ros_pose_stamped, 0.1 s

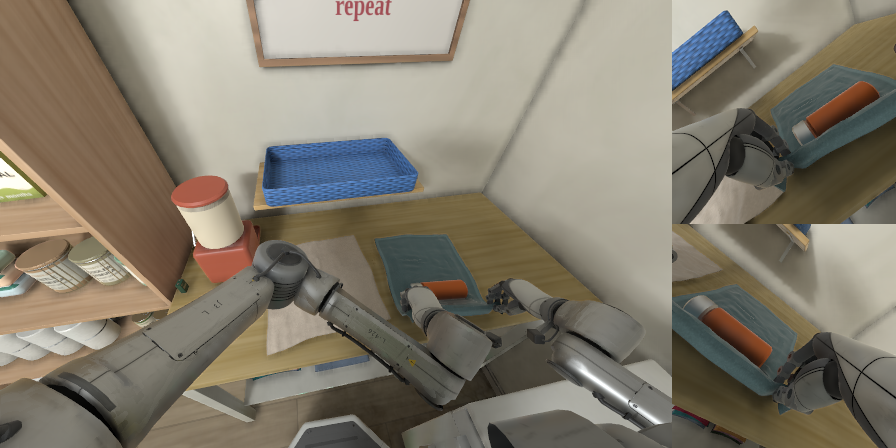R 368 -493 82, 13 -5 -99, 99 -4 13, 0, tips 18 49 134, 26 65 135, 6 62 136, -11 59 132. L 378 -263 83, 13 -3 -99, -99 4 -13, 0, tips 19 -54 132, 24 -71 135, 6 -67 135, -11 -66 132. Base. Camera 135 -15 674, 72 -9 -69, -13 -99 0
right_pose: {position: {x: 0.3676, y: -0.4930, z: 0.0820}, orientation: {x: 0.722, y: 0.689, z: 0.030, w: 0.064}}
right_gripper: {position: 0.0000}
right_thumb: {thumb_x: 0.0183, thumb_y: 0.0492, thumb_z: 0.1339}
right_index: {index_x: 0.0263, index_y: 0.0650, index_z: 0.1346}
right_middle: {middle_x: 0.0057, middle_y: 0.0624, middle_z: 0.1356}
right_ring: {ring_x: -0.0113, ring_y: 0.0588, ring_z: 0.1315}
left_pose: {position: {x: 0.3777, y: -0.2632, z: 0.0834}, orientation: {x: -0.689, y: 0.722, z: -0.057, w: 0.037}}
left_gripper: {position: 0.0000}
left_thumb: {thumb_x: 0.0193, thumb_y: -0.0540, thumb_z: 0.1318}
left_index: {index_x: 0.0245, index_y: -0.0713, index_z: 0.1346}
left_middle: {middle_x: 0.0058, middle_y: -0.0671, middle_z: 0.1345}
left_ring: {ring_x: -0.0111, ring_y: -0.0661, ring_z: 0.1317}
base: {forward: 0.0000, left: 0.0000, turn_left: 0.000}

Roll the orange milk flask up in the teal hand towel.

right_pose: {position: {x: 0.3945, y: -0.4939, z: 0.0978}, orientation: {x: 0.721, y: 0.688, z: 0.034, w: 0.074}}
right_gripper: {position: 0.0003}
right_thumb: {thumb_x: 0.0233, thumb_y: 0.0850, thumb_z: 0.1130}
right_index: {index_x: 0.0225, index_y: 0.0461, index_z: 0.1270}
right_middle: {middle_x: 0.0055, middle_y: 0.0490, middle_z: 0.1295}
left_pose: {position: {x: 0.4052, y: -0.2638, z: 0.0982}, orientation: {x: -0.688, y: 0.721, z: -0.065, w: 0.044}}
left_thumb: {thumb_x: 0.0226, thumb_y: -0.0831, thumb_z: 0.1140}
left_index: {index_x: 0.0225, index_y: -0.0534, index_z: 0.1288}
left_middle: {middle_x: 0.0057, middle_y: -0.0573, middle_z: 0.1307}
base: {forward: 0.0000, left: 0.0001, turn_left: 0.000}
